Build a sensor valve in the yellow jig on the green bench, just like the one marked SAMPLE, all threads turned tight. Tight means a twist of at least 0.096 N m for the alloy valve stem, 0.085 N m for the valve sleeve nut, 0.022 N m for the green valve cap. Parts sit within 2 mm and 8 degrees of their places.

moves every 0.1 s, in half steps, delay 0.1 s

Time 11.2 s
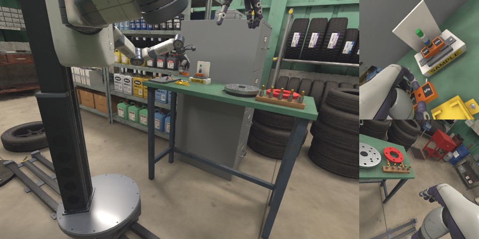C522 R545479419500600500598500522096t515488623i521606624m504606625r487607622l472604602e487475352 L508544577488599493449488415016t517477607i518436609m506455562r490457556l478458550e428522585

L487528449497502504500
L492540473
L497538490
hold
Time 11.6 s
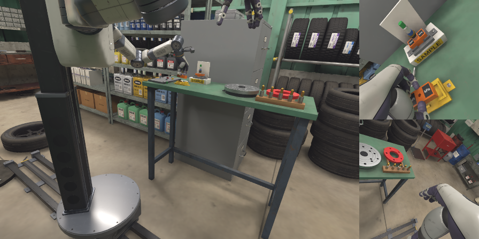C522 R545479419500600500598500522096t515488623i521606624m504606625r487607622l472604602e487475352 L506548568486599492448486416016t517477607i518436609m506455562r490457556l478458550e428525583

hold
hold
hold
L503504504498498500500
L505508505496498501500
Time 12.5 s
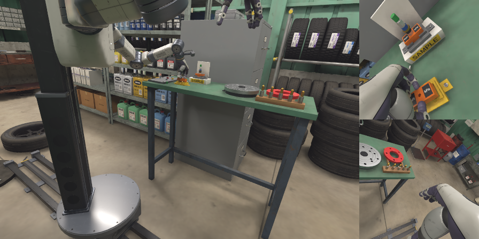C522 R545479419500600500598500522096t515488623i521606624m504606625r487607622l472604602e487475352 L507553569486598489449483416016t517477607i518436609m506455562r490457556l478458550e427526582

L502502498495500493500
L500504500490500485500
L498504502492500485500
L501502504497500490500
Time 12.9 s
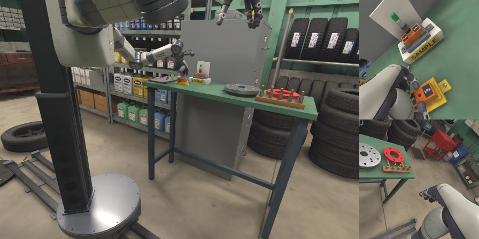C522 R545479419500600500598500522096t515488623i521606624m504606625r487607622l472604602e487475352 L507554568490599486448483416016t517477607i518436609m506455562r490457556l478458550e425527582

L502502502507500495500
L500502500516500496500
L500502498519500493500
L498504498519500491500
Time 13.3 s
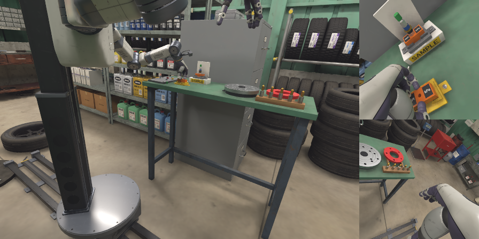C522 R544479419500600500598500522096t515488623i521606624m504606625r487607622l472604602e487475352 L507554569495599489447488416016t517477607i518437609m506455562r490457556l478458550e422528583

L498506498515500492500
L498508500t498496497
L500508500
L500506500
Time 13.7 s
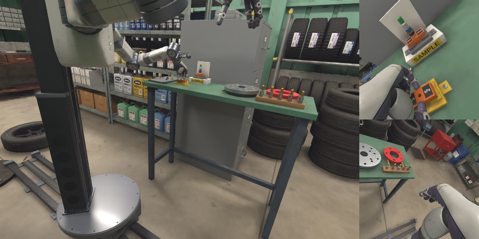C522 R545479419500600500598500522096t515488623i521606624m504606625r487607622l472604602e487475352 L507555569500600499447499415016t517477607i518437609m506455562r490457556l478458550e421528583

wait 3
Lt499497499i501507497
Lt500499500i500502500
Lt500502500i500499500
Lt500504501i500496500
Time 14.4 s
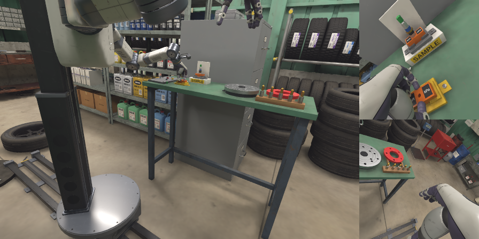C522 R544479419500600500598500522096t515488623i521606624m504606625r487607622l472604602e487475352 L507556568500600499447499415016t517477607i518436609m506455562r490457556l478458550e421528583

Lt498507500i499491499m500500501r500500501l500500501
L500502500t497508501i499488499m500501506r500502504l500502504
Lt500503499i499492499r500501503l501503504
Lt501497499i499497499m500500506r500502506l501501504
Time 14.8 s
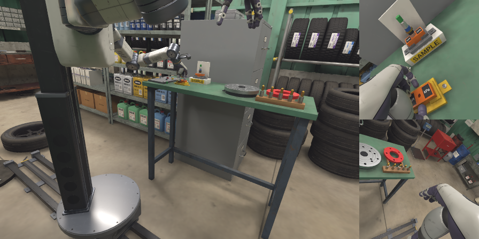C522 R545479419500600500598500522096t515488623i521606624m504606625r487607622l472604602e487475352 L507556569499600499447499415029t514485608i517426608m506456566r490458558l478459553e421529583

Lm500500506r500500504l501500502
Lm500500505r500500504l500500502
Li500501500m500500504r500500502l500500502
Lm500500502r500500502
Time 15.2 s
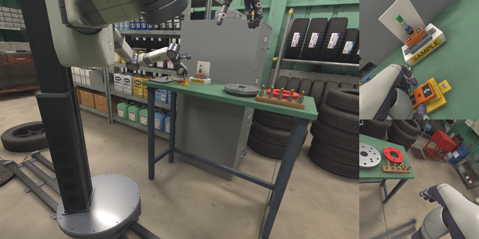C522 R545479419500600500598500522096t515488623i521606624m504606625r487607622l472604602e487475352 L507556569500600499447499415025t516481607i516425607m506456573r490459563l478460556e421529583

L500494500r500500502l501500502
L500474500
L500456502500496500500
L503452510500486500500r500501501l500500501
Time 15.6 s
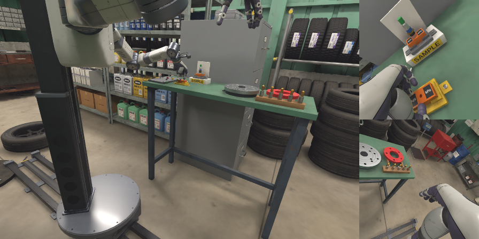C522 R545479419500600500598500522096t515488623i521606624m504606625r487607622l472604602e487475352 L507553569500600499447499415024t516480607i517426607m506456574r490459565l479460558e421528583

L507466521500470500500
L513488539500450500500e542498484
L518506548500434500500e547480492
L521518552502426500500e553434519
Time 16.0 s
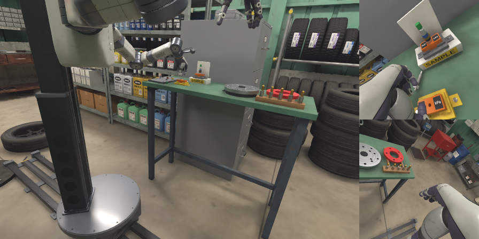C522 R544479419500600500598500522096t515488623i521606624m504606625r487607622l472604602e487475352 L509548575500600498474498404024t516480607i517426607m506456574r490460566l478460559e429526581

L521518556502424502500e555402533
L516520560502422502500e556400527
L516518558500424500500e556418509
L514516549502434500500e548442496
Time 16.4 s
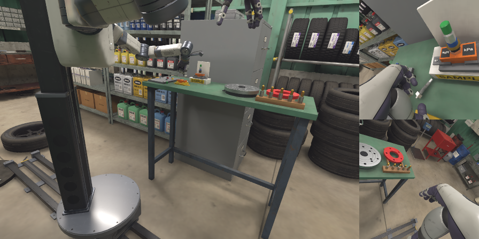C522 R545479419500600500598500522096t515488623i521606624m504606625r487607622l472604602e487475352 L512552585500600499523499403024t516480607i517426607m506456574r490460566l478460559e440509585

L513510539502450500500e539462491
L509506521500470500500e525480491
L503504510500486500500
hold
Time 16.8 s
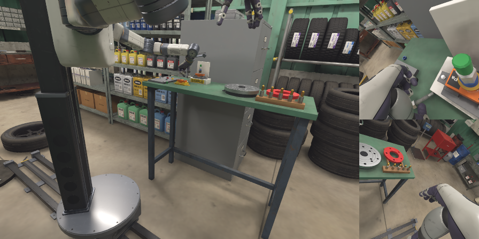C522 R545479419500600500598500522096t515488623i521606624m504606625r487607622l472604602e487475352 L514553591500600500546500411024t516480607i517426607m506456574r490460566l478460559e445504584

hold
L500500500
Lt501496500i500505500
L500506500
L500510500i501505500
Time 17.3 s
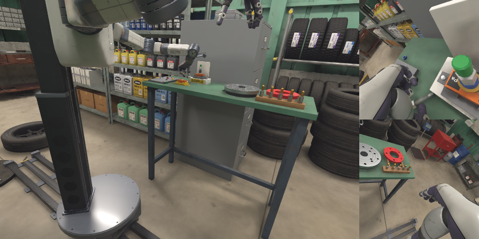C522 R545479419500600500598500522096t515488623i521606624m504606625r487607622l472604602e487475352 L514554591500600500546500411023t516480607i517427608m506456574r490460566l478460559e445504584

L500514500t501497500i501505500
L502514502
L502514502t500498500i500503500
L502512502t500497500
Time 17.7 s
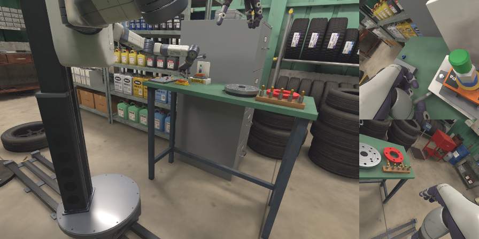C522 R545479419500600500598500522096t515488623i521606624m504606625r487607622l472604602e487475352 L514556591500600500546500411015t517475607i518433608m506456574r490460566l478460559e445505584

L500512500500502500500
L500514500t500500499i500502499
L500514500t500498498i501505498m500500498r500500498l501500499
L500514500t500500499i500501500m500501500r501500500l501500500
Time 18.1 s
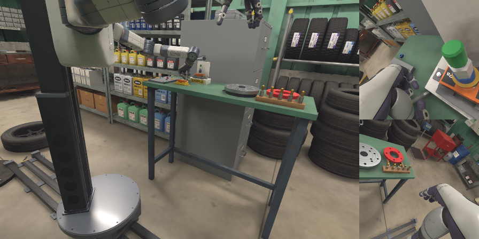C522 R545479419500600500598500522096t515488623i521606624m504606625r487607622l472604602e487475352 L515559591500600500545500411012t517473606i518435607m506456574r490460566l478460559e445506583

L500512500t500496499i500503499m500500499r500500499l501500499
L500510500t500500501i499497501m500500501r500500501l500500501
L500506500
L500506500
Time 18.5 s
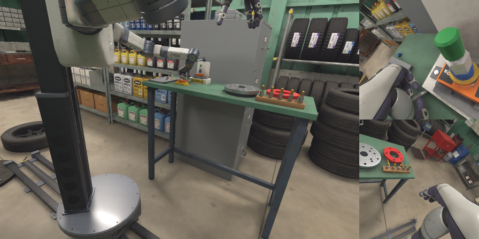C522 R545479419500600500598500522096t515488623i521606624m504606625r487607622l472604602e487475352 L515561591500600500545500411009t517471606i518436607m506457573r490460566l479461559e445507583

hold
L500504500
L500504500
L500504500
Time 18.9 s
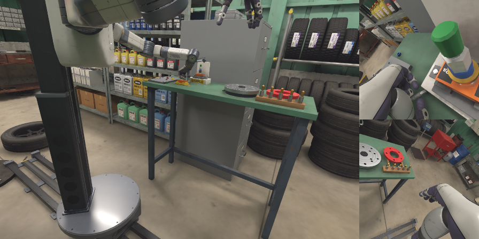C522 R545479419500600500598500522096t515488623i521606624m504606625r487607622l472604602e487475352 L515562591500600500545500411011t517472606i517434607m506457574r490460566l479461559e445507583

L500504500
L500504500
L500504500
L500504500
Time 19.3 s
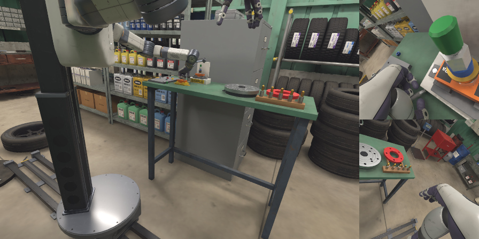C522 R544479419500600500598500522096t515488623i521606624m504606625r487607622l472604602e487475352 L515562591500600500545500411011t517472606i518435607m506457574r490460566l479461559e445508583

L500500500i500500501
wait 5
Lt500499500i500501501
L500502500t500495500i500505500
hold
Li500505500
Li500505500
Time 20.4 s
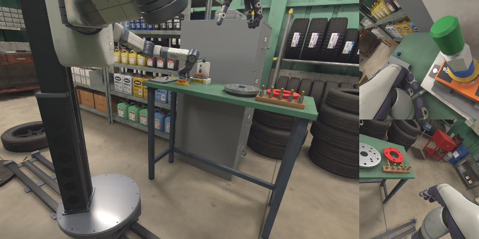C522 R544479419500600500598500522096t515488623i521606624m504606625r487607622l472604602e487475352 L514562591500600500545500411006t517468606i518438608m506457574r490460566l479461559e445508583

Lt500499500
Lt500503500i500505500
Li500505500
hold
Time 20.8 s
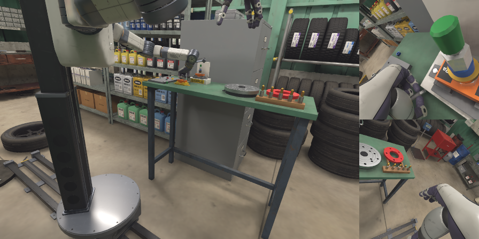C522 R544479419500600500598500522096t515488623i521606624m504606625r487607622l472604602e487475352 L514562591500600500545500411002t517468606i519444608m506457574r490460566l479461559e445508583

Li500504500
Lt500497499i500501499
Lt501493497i501505497m500500498r500500497l500500498
Lt502489496i502507495m500500497
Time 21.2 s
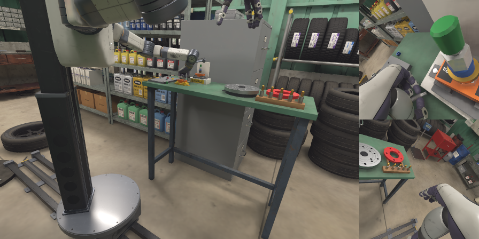C522 R544479419500600500598500522096t515488623i521606624m504606625r487607622l472604602e487475352 L514562591500600500545500411002t517469606i519447607m506457574r490460566l479461559e445508583

L500502500t501491496i501508495m500500497r500500497l501500497
Lt501491496i502509495m500500497r500500497
L500494500t501492497m500500497r500500497l501499498
L500482500m500500497r500500497l501500498
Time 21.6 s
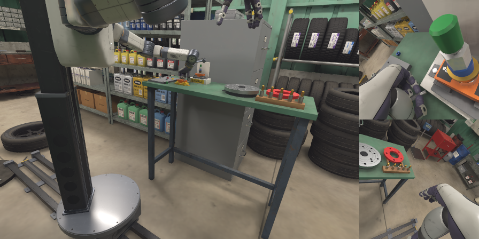C522 R544479419500600500598500522096t515488623i521606624m504606625r487607622l472604602e487475352 L515562591500600500545500411000t518465605i519447607m506457570r490460562l479460556e445508583

L501466494500502500500m500500497r500500497l500500498
L500456482500508500500
L498454456500522498500i502510494m500500497r500499497l500500498e496472515
L499458430500536498500e496458519
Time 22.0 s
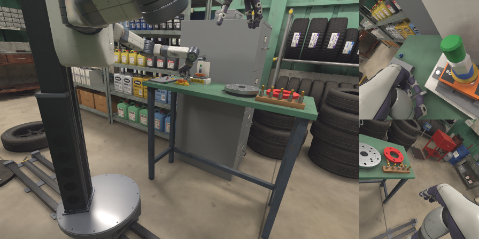C522 R545479419500600500598500522096t515488623i521606624m504606625r487607622l472604602e487475352 L515556589500600500542500409000t518465606i519447607m507456567r490460559l479460554e444505584

L499460403502548498500e502442518
L498464389502554498500m500499498r499499499l500499498e509440511
L499466383500556498500e515444504
L499466383498558498500e520448497
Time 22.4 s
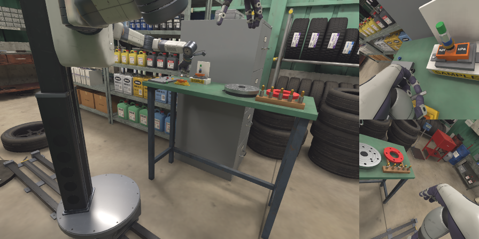C522 R545479419500600500598500522096t515488623i521606624m504606625r487607622l472604602e487475352 L514549571502600501513501401000t518465606i520447608m507456564r490459557l479460552e446494586

L498470389498556498500m500499499r500499499l500499499e519464493
L498476395498552498500e521476489
L499500413500544498500
L501526431500534498500
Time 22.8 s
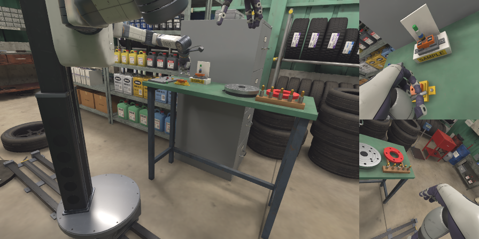C522 R545479419500600500598500522096t515488623i521606624m504606625r487607622l472604602e487475352 L514544550503600499477500403000t518465606i520447608m506455563r490458556l478458551e450489585

L500554456498522498500
L499572478
L499574494498504500500
L500562500e501522494
